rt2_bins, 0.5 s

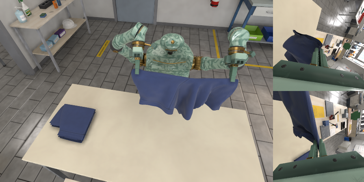R 570 -194 537, 71 3 -70, 70 2 71, 6. L 574 279 537, 70 -2 -71, 71 -1 70, 3. Base. Camera 1198 -98 1106, -65 -11 -75, -13 99 -3

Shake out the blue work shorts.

0 128 131 128 128 128 128 245 128 125 128 128 128 129 254 128 128 128
